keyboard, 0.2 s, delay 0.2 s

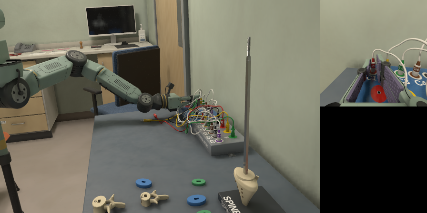R 145 393 1338, 96 6 28, 28 -1 -96, 15. Base. Camera 1221, -2 30 95, 100 6 0

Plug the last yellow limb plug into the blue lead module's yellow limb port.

> a4 r1 s1 z11
